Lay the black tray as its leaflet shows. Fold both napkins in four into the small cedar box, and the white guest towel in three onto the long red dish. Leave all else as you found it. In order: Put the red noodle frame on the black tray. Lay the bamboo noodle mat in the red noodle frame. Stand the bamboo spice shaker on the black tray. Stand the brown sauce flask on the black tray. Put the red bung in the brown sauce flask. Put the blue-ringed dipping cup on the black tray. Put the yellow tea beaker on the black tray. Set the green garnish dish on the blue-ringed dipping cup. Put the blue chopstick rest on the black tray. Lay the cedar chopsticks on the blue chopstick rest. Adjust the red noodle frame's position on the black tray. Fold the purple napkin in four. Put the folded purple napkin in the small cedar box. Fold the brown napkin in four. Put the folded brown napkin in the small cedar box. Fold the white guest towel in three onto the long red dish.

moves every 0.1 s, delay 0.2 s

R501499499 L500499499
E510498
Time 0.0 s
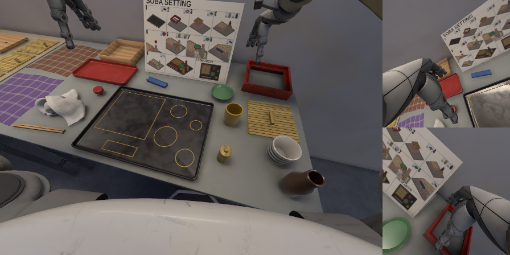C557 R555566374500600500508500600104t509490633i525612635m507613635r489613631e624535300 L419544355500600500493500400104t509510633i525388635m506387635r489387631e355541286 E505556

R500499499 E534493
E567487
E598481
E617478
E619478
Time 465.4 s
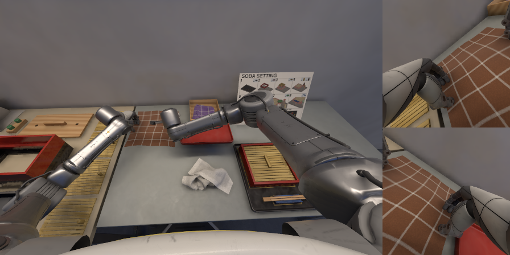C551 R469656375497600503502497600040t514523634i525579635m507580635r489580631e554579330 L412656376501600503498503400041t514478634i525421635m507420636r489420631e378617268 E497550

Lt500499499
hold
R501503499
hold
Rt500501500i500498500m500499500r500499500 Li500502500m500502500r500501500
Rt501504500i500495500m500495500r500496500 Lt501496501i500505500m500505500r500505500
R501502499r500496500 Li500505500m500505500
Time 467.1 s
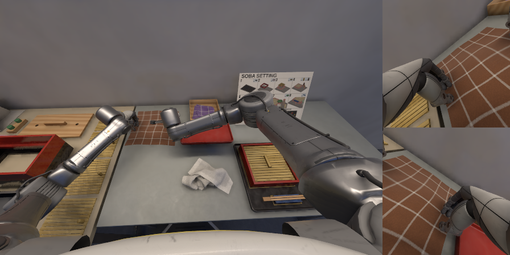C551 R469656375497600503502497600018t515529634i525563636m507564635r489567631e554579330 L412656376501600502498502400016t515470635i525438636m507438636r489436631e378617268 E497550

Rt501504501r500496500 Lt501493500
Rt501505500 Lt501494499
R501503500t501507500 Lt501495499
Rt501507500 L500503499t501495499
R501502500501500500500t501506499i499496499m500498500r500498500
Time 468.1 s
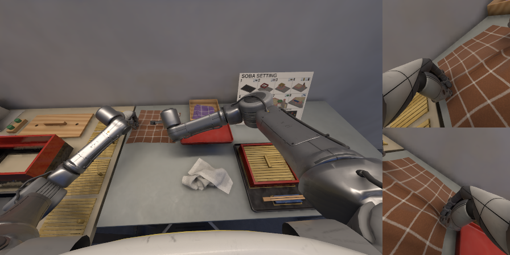C551 R469657375497600504502496600000t517543633i525557635m506557634r489555631e554579330 L412656376501600503498503400003t517459634i525439636m507440636r489439631e378617268 E497550

Rt500504499i499496499m500499500
Rt500502499i499497499 Lt500499500
R501503499t500501500r500499500 L501503500
Ri500498499 Lt500500499
Rt500500501i500499500m500500501
hold
Rt500499501
Rt500499500r500499500
L501499500t499503500i500497500m500497500r500497500
L501500499t499508501i500492500m500492501r500494500
Lt498510501i500489500m500489501r500491500
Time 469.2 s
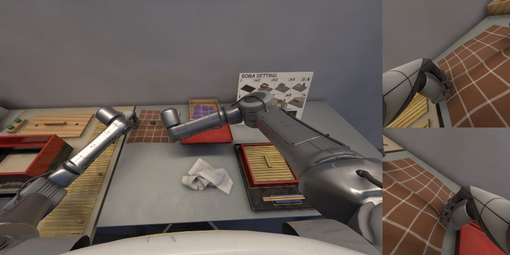C551 R469656375496600504502496600000t517542634i525557636m507556635r489552631e554579330 L412656377501600503498503400003t517459633i525440635m507439635r489439631e379618268 E497550

L501499499499500500500t498512501i500489500m500488500r500490500
L501497500t497516500i500490500m500486499r500489500
L501496501499500500500t497517499i500492500m500489499r500491500
L501496502499501500500t499507500m500496500
L502497502499501500500t500500501m500501501
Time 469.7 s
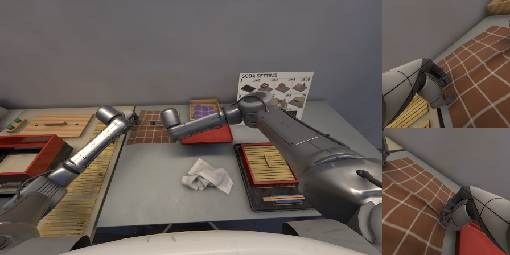C551 R469656375497600504502496600000t517542634i525556635m507556635r489551631e554579330 L412656376502600502498502400037t514476634i525424635m507422635r489424631e379617268 E497550

L502498503499501500500t501497501
L502498503499501501500
L502498503499502501500
L502499503499502501500
L502500503499501501500
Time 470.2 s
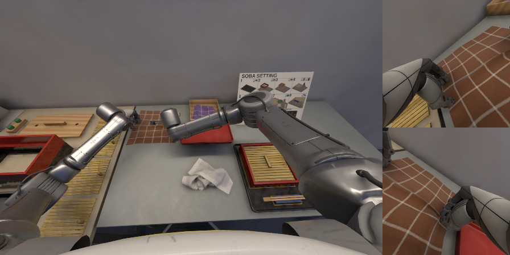C551 R469656375497600504502496600000t517542634i525556635m507556635r489551631e554579330 L413655378501600500496500400042t514478635i525421635m507421636r489420631e379616271 E497550

L502501502
L501502501
L501502500
L501502500
hold
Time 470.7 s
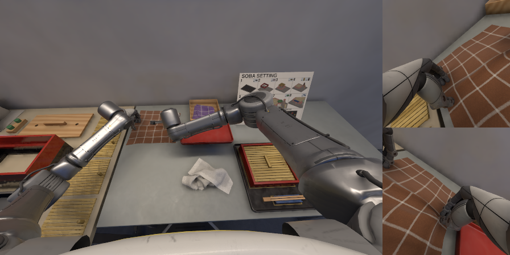C551 R469656375497600504502496600000t517542634i525556635m507556635r489551631e554579330 L413656379500600498494498400041t514478635i525421635m507421636r489420631e379615273 E497550

hold
Lm500499500
L501502499
L501503499
L501503499499500500500
L501504498m500498501
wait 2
Lt500499499i501499501
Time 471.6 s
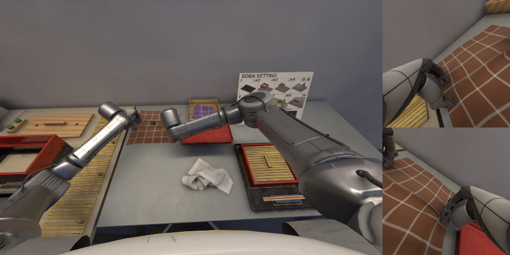C551 R469657375497600504502496600000t517542634i525556635m507556635r489551631e554579330 L413656380500600499494499400041t514478635i524421635m506421635r489420631e380615273 E497550

hold
Lm500498501
hold
L501500500500500500500
L501501499
L500503498499500501500
L500502498
L500500498i500499500
L500500497499501500500
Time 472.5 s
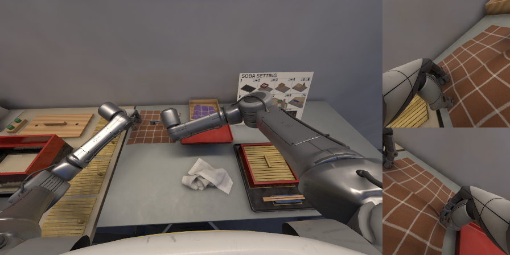C551 R469656375496600504502496600000t517542634i525556635m507556635r489551631e554579330 L413656380500600500494500400041t514477634i525420636m506420635r489420631e380616273 E497550

L500500496500501500500
L500500496i500501499
L500501497
Lm500501500
L500502498500500500500
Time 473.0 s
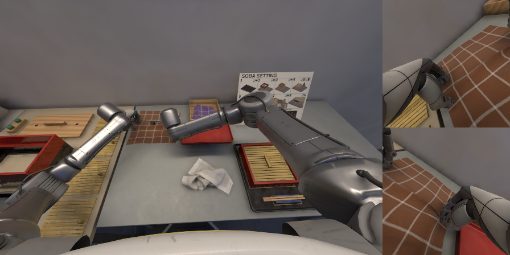C551 R469656375497600504502496600000t517542634i525556635m507556635r489551631e554579330 L413656378500600500493500400041t514477634i525420635m506419636r489420631e379615271 E497550

hold
Lm500501500
hold
Lr500501500
Lt500494500i499503500m500501500r500504500
L501502499t501489498i499505499m500503499r500505500
L501503499t501487497i499507499m500504499
